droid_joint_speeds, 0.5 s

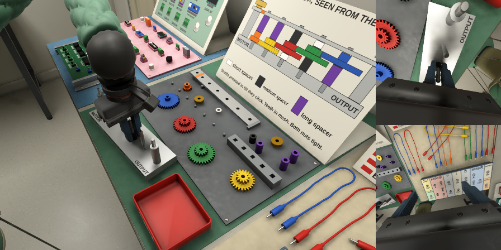R joints 135 67 -109 103 -68 108 -144, 659 -479 282, 0 0 -100, 0 -100 0, 110. L joints 110 34 -100 132 103 -80 15, 515 19 33, 1 0 -100, -99 -17 -1, 14. Torso joints 484. Camera 421 -437 485, 34 63 -70, 86 -51 -4

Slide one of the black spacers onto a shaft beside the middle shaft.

[0.00, 0.00, 0.00, 0.00, 0.00, 0.00, 0.00, 0.00, 0.00, 0.00, 0.00, 0.00, 0.00, 0.00, 0.00, 0.71, -0.001]
